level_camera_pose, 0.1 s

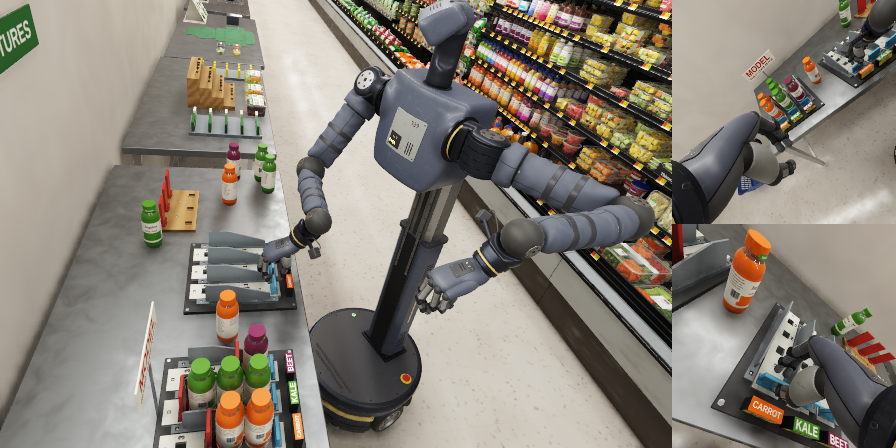R -44 853 873, 0 100 0, -99 0 -16, 13, tips 14 32 125, 24 60 126, 6 61 125, -10 43 56, -22 42 51. L 302 604 589, 1 100 1, 99 -1 16, 18, tips 15 -30 124, 24 -64 125, 6 -63 125, -10 -41 66, -21 -39 59. Base. Camera 921, 9 59 80, 99 -16 0
R489713468500600500401500484013t500500500i500500500m500500500r500500500l500500500 L575651397501600501599499516018t500500500i500500500m500500500r500500500l500500500 B500500500

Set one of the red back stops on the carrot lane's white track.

R483705473500600500401500484032t501491500i499510500m500509500r500499505l500498504 L575651397501600500599499516018t500501500
